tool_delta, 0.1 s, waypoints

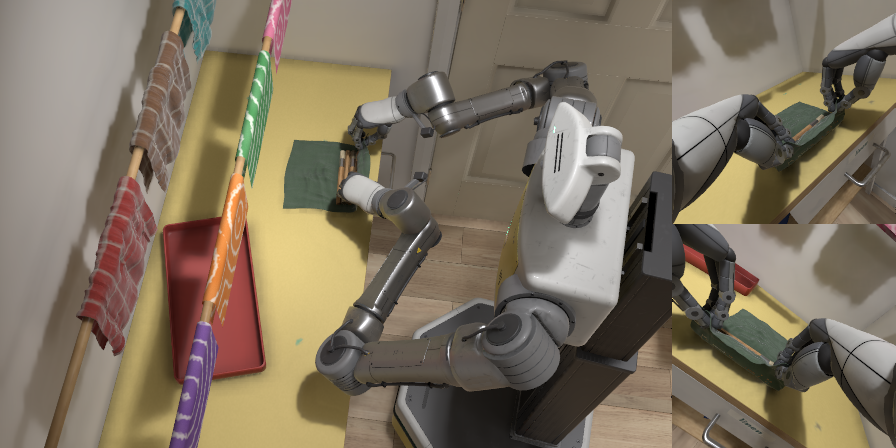R 70 1617 1090, -22 98 -4, -98 -22 2, 0, tips 19 49 132, 25 60 135, 6 58 134, -11 54 131. L 55 1616 953, -2 92 39, 88 21 -43, 0, tips 18 -46 133, 25 -57 135, 6 -56 134, -11 -57 131. Base. Camera 2441, 0 88 47, 100 0 0

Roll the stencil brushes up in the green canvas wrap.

R500500500t502520490i496485494m500496498r500501500 L500500500501500500500t500493497i498507497m500502499 B500499500
